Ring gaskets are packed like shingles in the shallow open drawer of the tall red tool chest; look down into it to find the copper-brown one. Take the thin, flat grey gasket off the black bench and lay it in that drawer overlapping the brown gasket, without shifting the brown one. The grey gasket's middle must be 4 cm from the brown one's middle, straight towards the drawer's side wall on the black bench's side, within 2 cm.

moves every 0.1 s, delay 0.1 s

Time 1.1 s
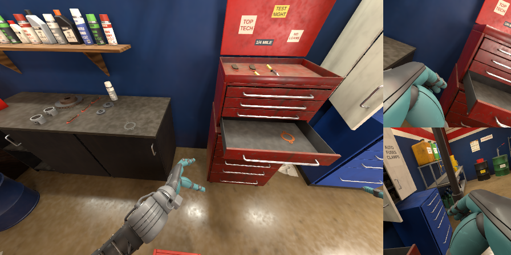C543 R645588275537556575593482468096t515488623i521606624m504606625r487607622e608636187 L514613314580555524522509403096t515512623i521394624m504394625r487393622e414644246 E510543

E609509
E576507
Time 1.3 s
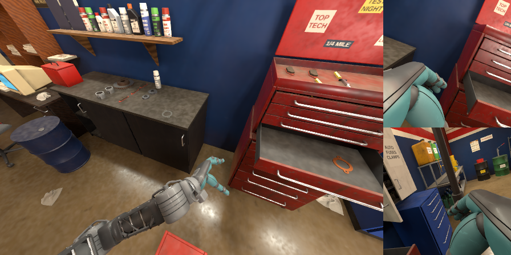C544 R651587232556556561580482443096t515488623i521606624m504606625r487607622e590635159 L537613307583555500494509401096t515512623i521394624m504394625r487393622e422644271 E526544

hold
hold
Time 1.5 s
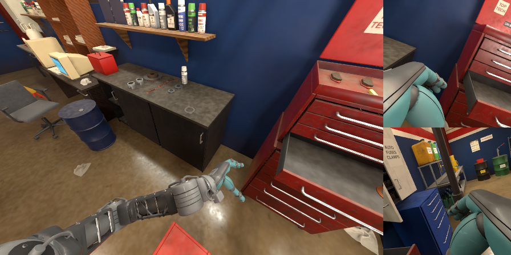C545 R649587208566556551570482431096t515488623i521606624m504606625r487607622e577635146 L548613300582555486478509403096t515512623i521394624m504394625r487393622e429644283 E536545

hold
hold
